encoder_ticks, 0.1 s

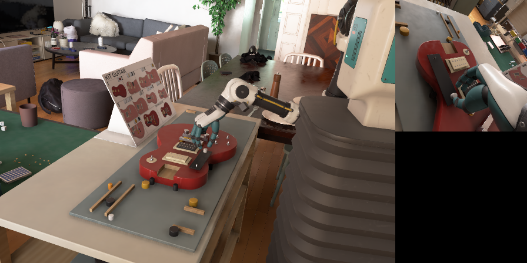R joints -5 12 114 25 -73 -21, 406 -237 89, 0 -1 -100, 90 44 0, 21, tips 14 29 125, 24 66 125, 6 66 125, -10 40 66, -22 39 59. Torso joints 444. Base. Camera 349 846 604, 7 -91 -40, -99 -12 9
1993,2189,3340,2337,1213,1811,21,14,29,125,24,66,125,6,66,125,-10,40,66,-22,39,59,444,0,0,2048

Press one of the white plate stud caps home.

1977,2195,3329,2344,1241,1804,22,15,29,125,24,66,125,6,66,125,-10,40,66,-21,39,59,444,0,0,2048
